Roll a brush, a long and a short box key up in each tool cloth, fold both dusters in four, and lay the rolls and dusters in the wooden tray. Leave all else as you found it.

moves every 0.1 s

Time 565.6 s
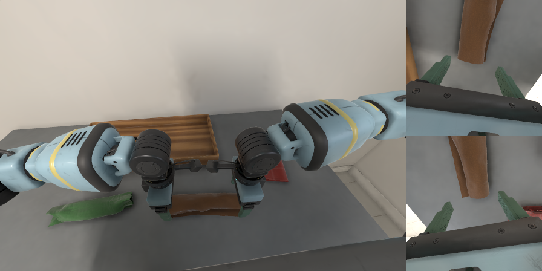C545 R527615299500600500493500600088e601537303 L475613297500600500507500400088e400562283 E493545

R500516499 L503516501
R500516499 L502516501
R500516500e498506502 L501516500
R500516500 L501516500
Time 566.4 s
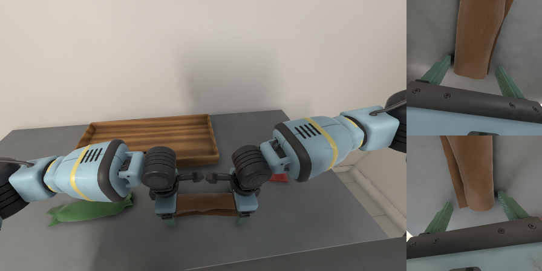C545 R527627299500600500493500600088e599544304 L476626297499600500507500400088e401568282 E493545

R500501500
hold
R500500500 L500500500
hold
R500501500 L500501500
R500502500 L500502500
R500502500 L500502500
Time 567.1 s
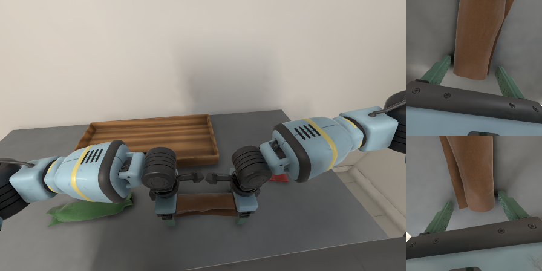C545 R527627299500600500493500600088e599544304 L476626297500600500507500400088e401569282 E493545

R500502500 L500502500
L500502500
R500502500 L500502500
hold
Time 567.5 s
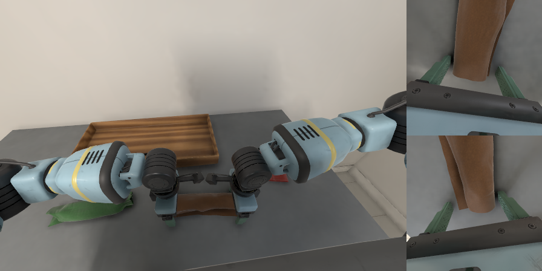C545 R527628299500600500493500600088e599545305 L476627297500600500507500400088e401569282 E493545

L500501500
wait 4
L500502500
hold
hold
R500502500
hold
hold
R500502500499500501494 L500502500499500500494
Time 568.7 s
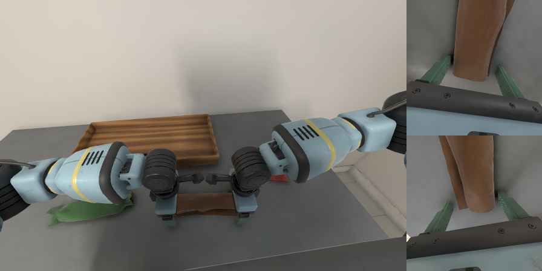C545 R527628299500600500493500600088e599545305 L476627297500600500507500400087e401569282 E493545

hold
R500502499500500500494 L500502499500500500494
R500502499500500500494
R500502499499500500494 L500502500499500500494
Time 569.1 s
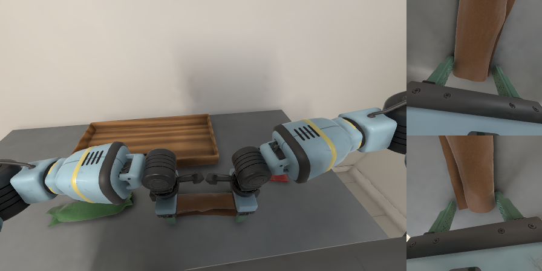C545 R527628299500600500493500600074e599545305 L476627297500600500507500400070e401569282 E493545

R500501500499500500494
R500501499500500500494 L500501500500500500494
R500502499500500500494
R500502499499500500494 L500502499499500500494
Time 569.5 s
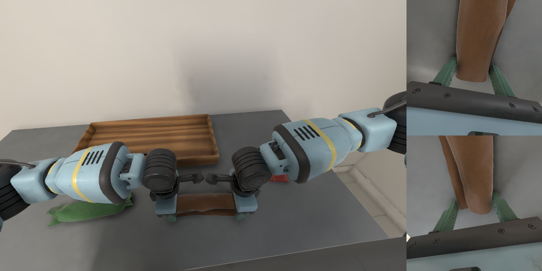C545 R527628299500600500493500600062e599545305 L476627297500600500507500400058e401569282 E493545

R500502500499500500494
R500501500500500500494 L500502499500500500494
R501502499500500500494
R500502499499500500494 L500502499499500500494
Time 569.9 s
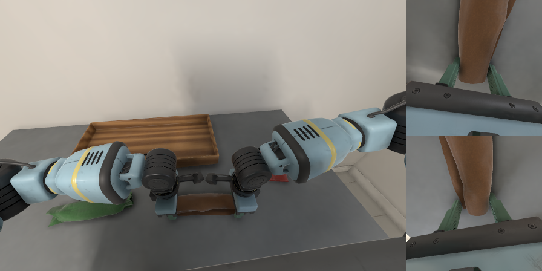C545 R527628299500600500493500600050e599545305 L476627297500600500507500400046e401569282 E493545

R500502500499500500494
R500502500500500500494 L500502500500500500494
R500502499500500500494
R500501499499500500494 L500502499499500500494
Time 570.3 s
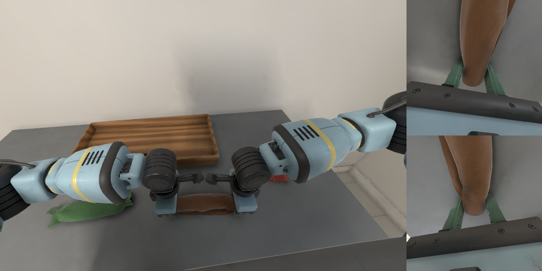C545 R527628299500600500493500600038e599545305 L476627297500600500507500400034e401569282 E493545

R500501500499500500494
R500502500500500500494 L500501499500500500494
R500502500500500501494
R500502499500500501494 L500502499499500500494
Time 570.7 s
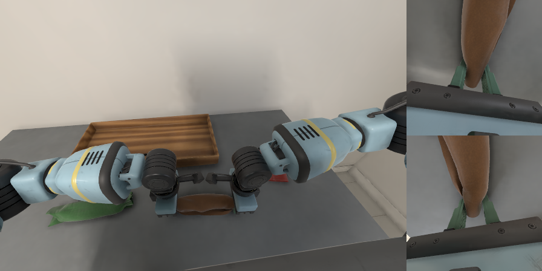C545 R527628299500600500493500600026e599545304 L476627297500600500507500400022e401569282 E493545

R500502499500500500494
R500501499499500500494 L500502499500500500494
R500501500499500500494
R500502500500500500494 L500502499499500500494
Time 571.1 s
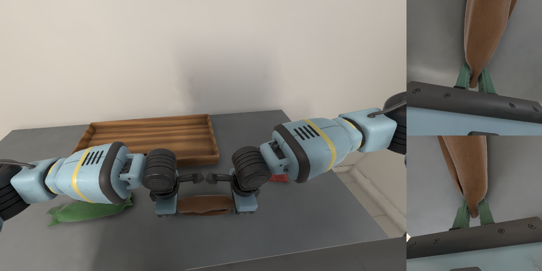C545 R527628299500600500493500600014e599545304 L476627297500600500507500400011e401569282 E493545

R500502500500500500494
R500502500500500500495 L500502500500500500497
hold
R501501499499500500497 L500502499500500500497
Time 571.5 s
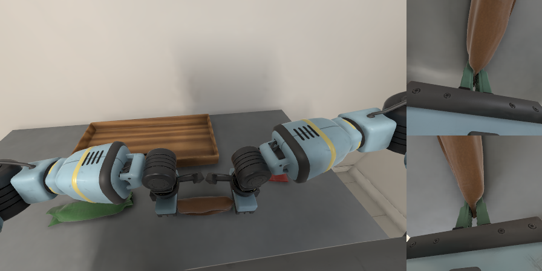C545 R527628299500600500493500600005e599545305 L476627297500600500507500400005e401569282 E493545

hold
R500502500500500500497
hold
L500501499
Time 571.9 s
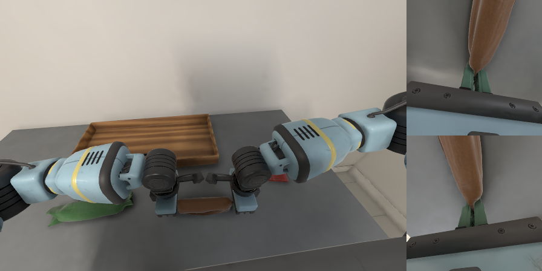C545 R527628299500600500493500600004e599545305 L476627297500600501507501400005e401569282 E493545

L500502499499500500504
hold
R500501499500500500504
hold
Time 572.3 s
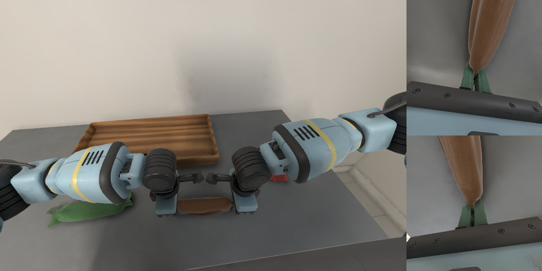C545 R527628299500600500493500600004e599545304 L476627297500600500507500400005e401569282 E493545

R500502500
L500501500
hold
L500502500
R500501500
hold
R500502500
hold
hold
hold
L500501500
R500501500
L500502500
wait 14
R500496501 L500496500
R500489502 L500489501
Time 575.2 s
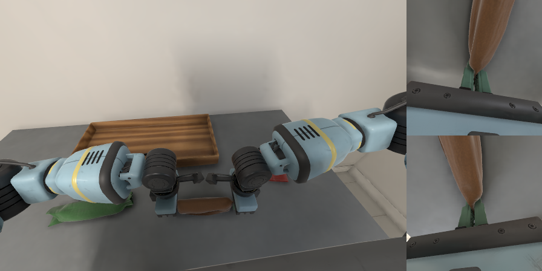C545 R527627299500600500493500600004e599545304 L476626297500600500507500400005e401569282 E493545

R499480503 L499480503
R498475504 L499475504
R496475508 L497474508501500500500
R494476514501499500500 L495476513502500500500
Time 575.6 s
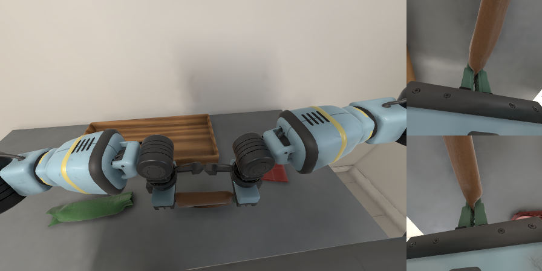C545 R526617301500600500493500600004e600539304 L475616299500600500507501400005e401564283 E493545

R492480518502499500500 L493480517502500500500
R491484521503499501500e494488501 L491484519503500500500
R490485522504499501500 L491485521504499500500
R490485523504500500500 L491486521504499500500
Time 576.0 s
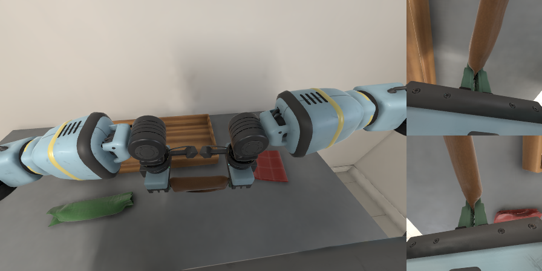C545 R522609310499600505492495600004e597534305 L472609307500600505508505400005e399559283 E493545

R490488523504500500500 L490488521503499500500
R489488524504499501500 L490488523504499500500
R489491525504499501500 L490491523504500500500
R489494526504499500500 L489494524504500501500
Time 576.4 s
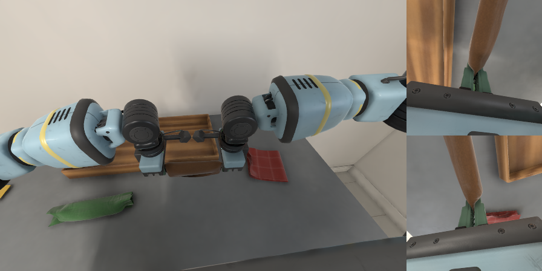C545 R518605321499600510491490599004e593533306 L467604317499599510508510401005e397556283 E493545

R489498526504499500500e488496504 L489498525504499501500
R489500526504500501500 L490500525504499500500e498496500
R489502526504500501500 L490502525504499500500e498496500
R488502526505499501500 L490502525504499500500
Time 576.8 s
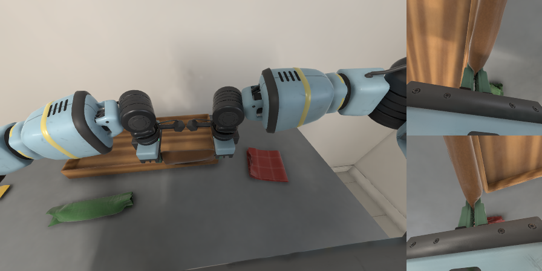C545 R513604332498599515491484598004e587532307 L462603328498599516510516402005e396554282 E493545

R489503526504499500500 L490503524504500500500
R489502527504499500500 L489502525505500500500
R489502527504500501500 L489502525505499500500
R489502526504500501500 L490502525504499501500
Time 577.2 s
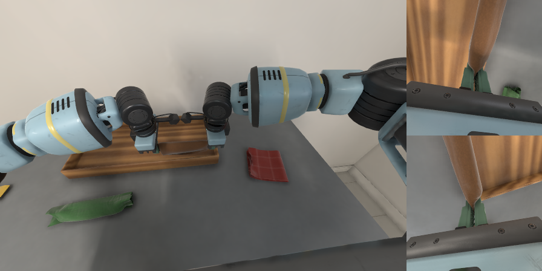C545 R508605344498598521490479597004e581534309 L457604339498598522510522403005e396555282 E493545

R489502526505499501500 L491502525504499501500
R489502526505499501500e484502503 L490502524504499500500
R488502526504499501500 L490502524504500500500
R489502526504499500500 L490502524504500500500
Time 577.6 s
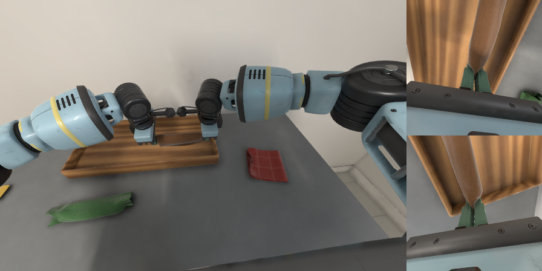C545 R503606355497596527489473596004e574536311 L453605349497596527511527404005e398555283 E493545

R491502521503500500500 L492502520504499500500
R493501514503500501500 L494501514
R497500507 L498500507
L500500502501500500500
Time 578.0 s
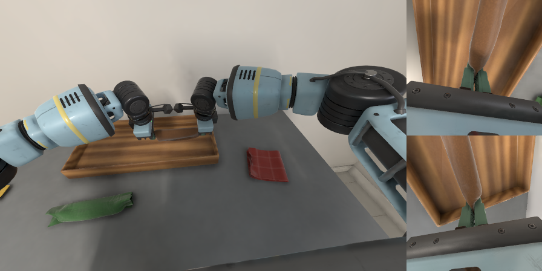C545 R500607362496595530489469595004e570538311 L450606356496595530512530405005e399555284 E493545

hold
L500500499
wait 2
R499499500
hold
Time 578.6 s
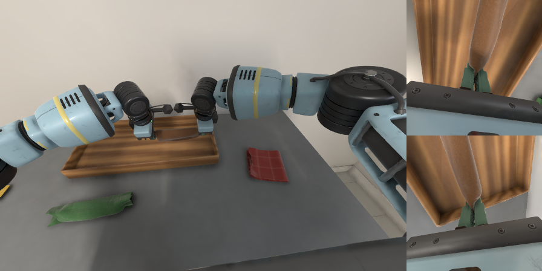C545 R500607362496595530489469594004e570538311 L450606356496595531512531406005e399556284 E493545

R499500500
R499500500
hold
hold
R499501504501500500500 L500501505501500500500
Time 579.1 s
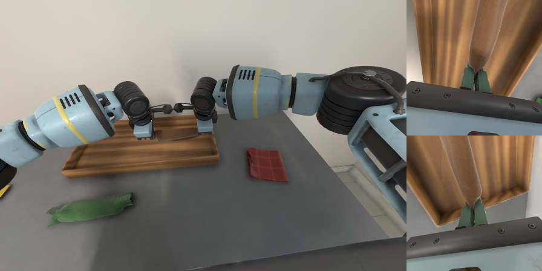C545 R500607362496595531489469594004e569538311 L450606356496595531512531406005e399556284 E493545

R498504510502500500500 L499503511
R497507517502500500500 L498506517502500500500
R496508521503500501500 L497508521504500500500e509500504
R495507523504499501500 L496508523504500501500
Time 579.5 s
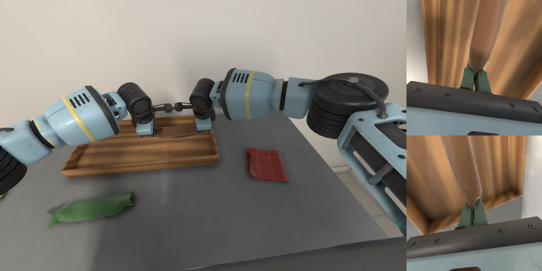C545 R498610370496594534489466593004e566541312 L448609364496594534511534407005e402557285 E493545

R495507523505499500500 L497507523504500501500
R496509522504500500500 L497509522504500500500
R496509522504500501500 L497509523504500500500
R496510522504500501500 L497510522504500500500
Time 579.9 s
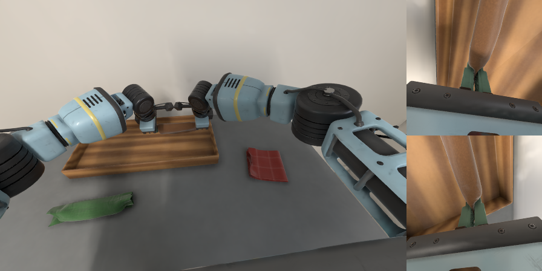C545 R497614380495592539488461591004e559546311 L446613374495592539511539409005e408558288 E493545

R496512521504500501500 L497512520504500500500
R496514519504500501500 L498514519504500500500
R497515518504500501500 L498515518504500501500
R498512515503500500500 L499513514
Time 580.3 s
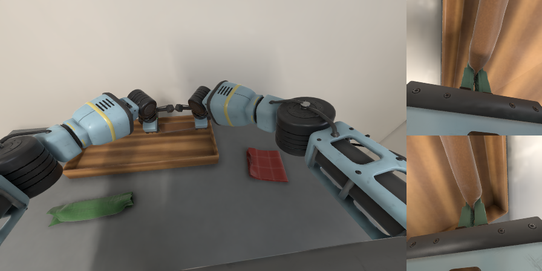C545 R496620388495590544489456589004e552553310 L445619382494590544511544411005e414562289 E493545

R498508510502500500500 L500509510502500500500
R498504505 L500503505
hold
hold
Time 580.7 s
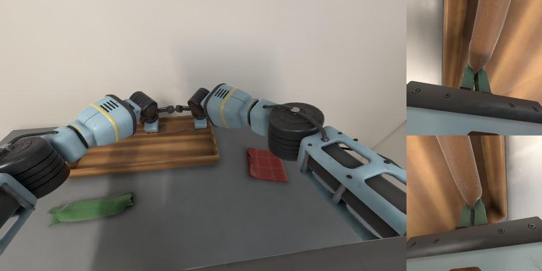C545 R495622390495589545489455589004e548555309 L445621384494589545511545411005e417563290 E493545

hold
hold
R500500500 L501501500
R500501500 L501502500
R499502500 L501502500
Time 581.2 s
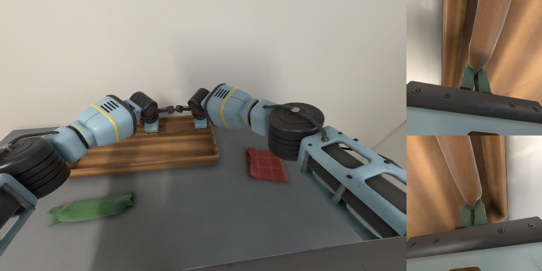C545 R495622390495589545489455589004e548555309 L445621384494589545511545411005e417563290 E493545

R499503500 L500503501
R499503500 L500503501
R499503500501500501500 L501503500
R499503501 L501503500
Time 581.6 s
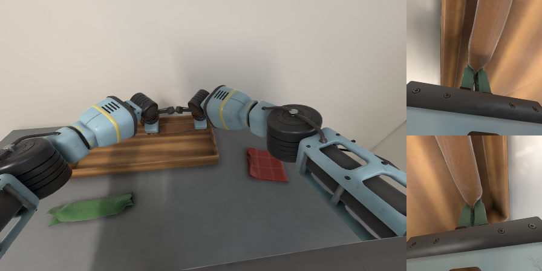C545 R495623391494589545489455588004e547556309 L445622385494589545511545411005e418564290 E493545

R500503500 L501504500
R500503500 L500503500
R500503501 L500503501
R499503500 L500503501501500500500
